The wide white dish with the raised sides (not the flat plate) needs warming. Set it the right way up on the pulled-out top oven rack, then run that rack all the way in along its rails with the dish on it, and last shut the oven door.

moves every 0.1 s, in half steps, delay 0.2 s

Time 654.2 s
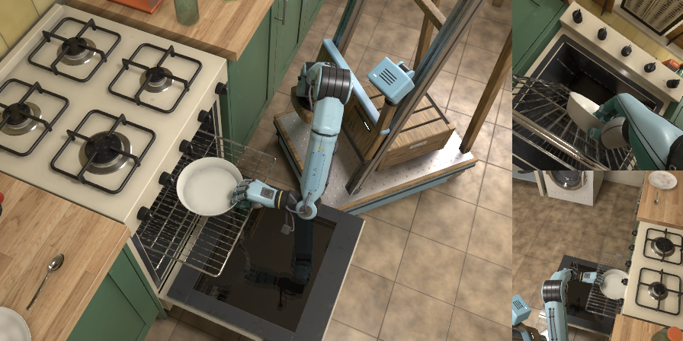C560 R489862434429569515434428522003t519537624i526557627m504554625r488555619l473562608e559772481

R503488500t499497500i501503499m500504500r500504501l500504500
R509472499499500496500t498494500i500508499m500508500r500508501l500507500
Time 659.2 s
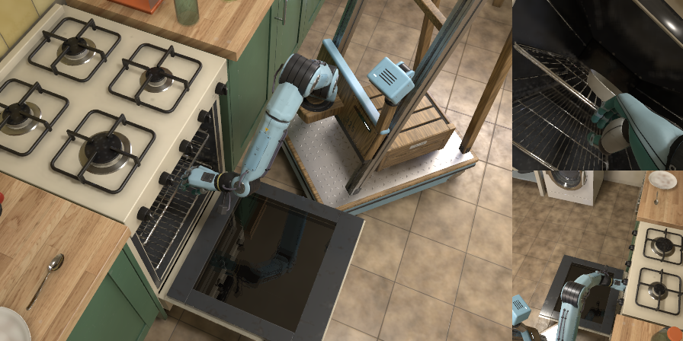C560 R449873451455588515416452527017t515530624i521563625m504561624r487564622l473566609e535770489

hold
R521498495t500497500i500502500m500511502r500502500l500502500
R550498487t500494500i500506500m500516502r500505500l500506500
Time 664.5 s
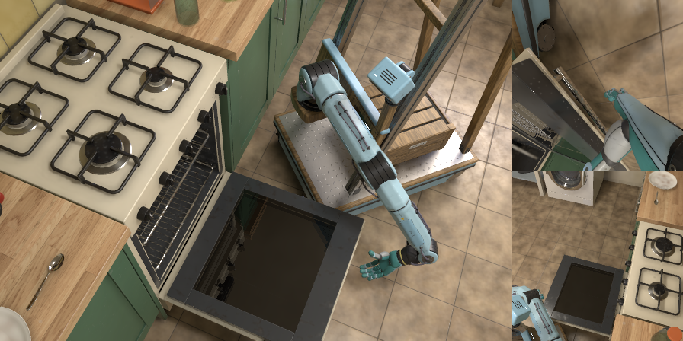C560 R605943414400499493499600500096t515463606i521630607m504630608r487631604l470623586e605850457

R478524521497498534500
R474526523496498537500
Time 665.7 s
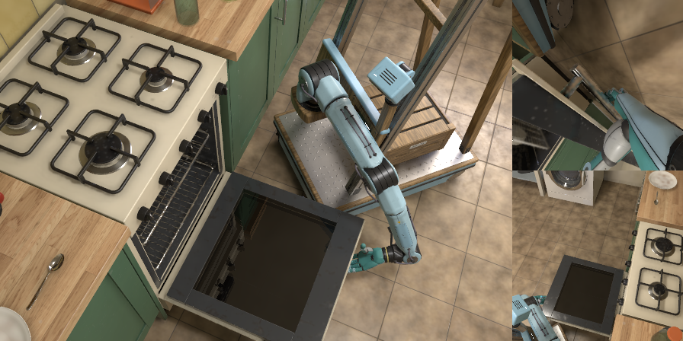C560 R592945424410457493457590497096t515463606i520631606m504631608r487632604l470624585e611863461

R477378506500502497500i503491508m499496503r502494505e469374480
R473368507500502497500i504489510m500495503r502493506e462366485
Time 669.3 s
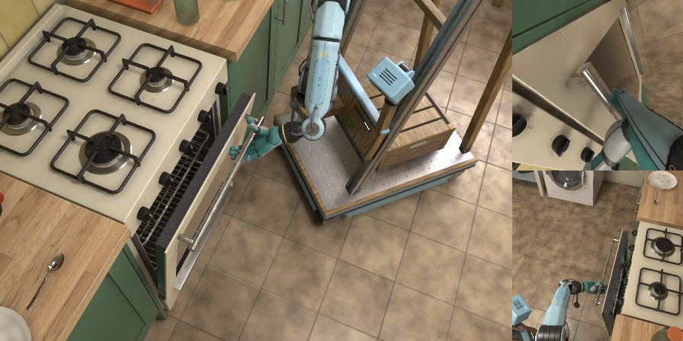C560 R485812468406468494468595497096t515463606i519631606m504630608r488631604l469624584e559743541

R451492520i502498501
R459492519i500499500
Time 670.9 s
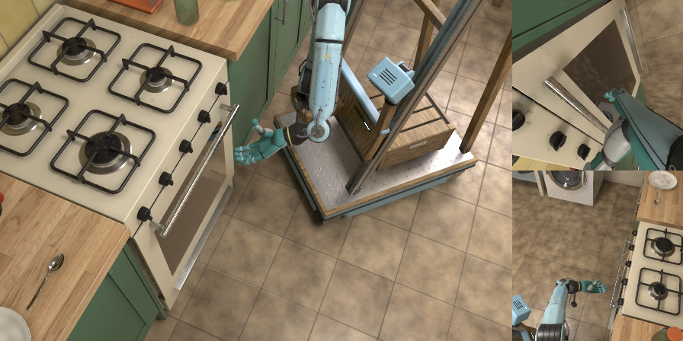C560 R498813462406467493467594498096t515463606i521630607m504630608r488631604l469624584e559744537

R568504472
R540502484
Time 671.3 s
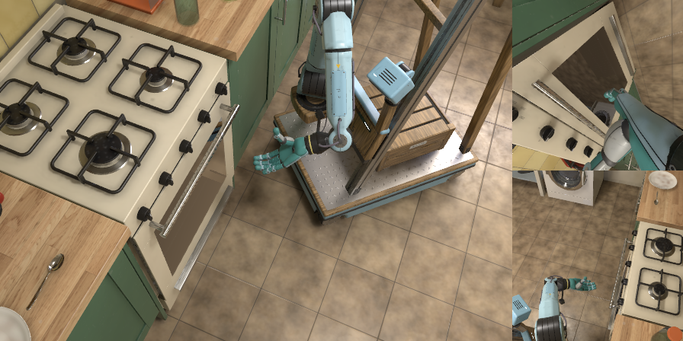C560 R510814457406467493467594498096t515463606i521630607m504630608r488631604l469624584e560745531

R503498500
hold
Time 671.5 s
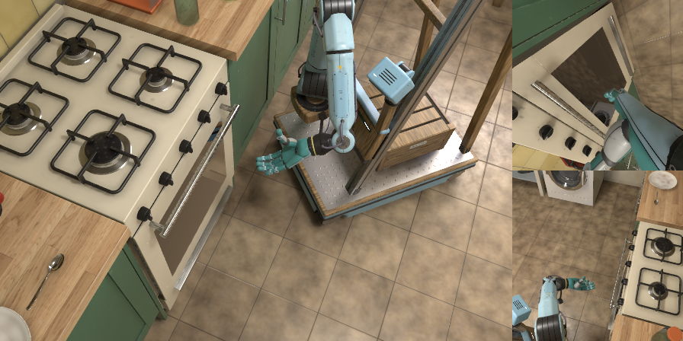C560 R511814457406467493467594498096t515463606i521630607m504630608r488631604l469624584e560745530

hold
hold
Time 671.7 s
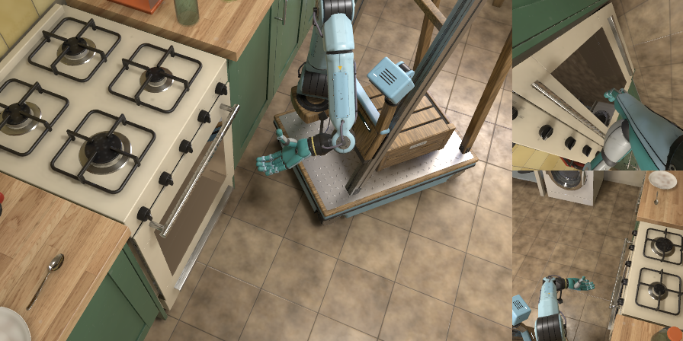C560 R511814457406466493467594498096t515463606i521630607m504630608r488631604l469624584e560745530

hold
hold
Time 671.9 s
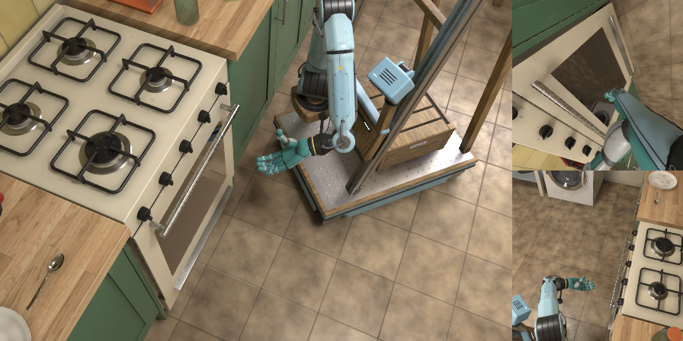C560 R511814457406466493467594498096t515463606i521630607m504630608r488631604l469624584e560745530

hold
hold
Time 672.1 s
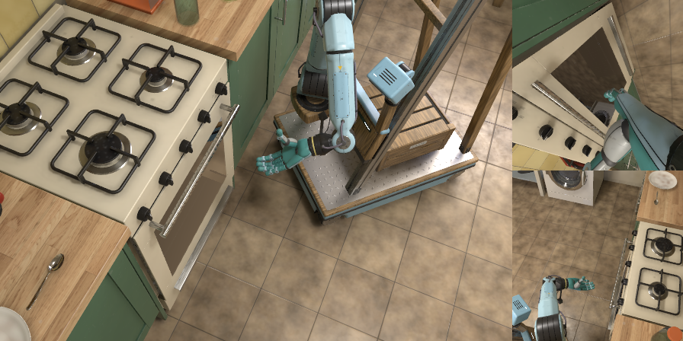C560 R511814457406466493467594498096t515463606i521630607m504630608r488631604l469624584e560745530

hold
hold
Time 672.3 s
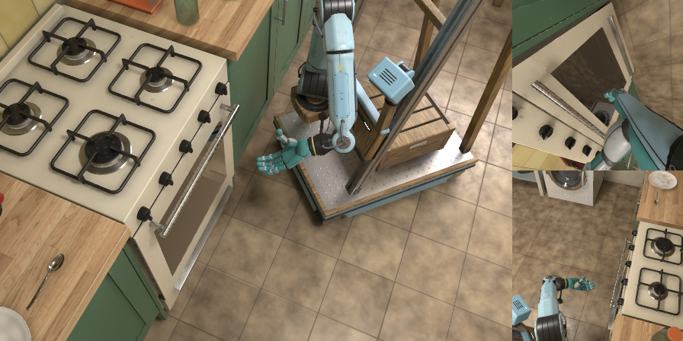C560 R511814457406466493467594498096t515463606i521630607m504630608r488631604l469624584e560745530

done
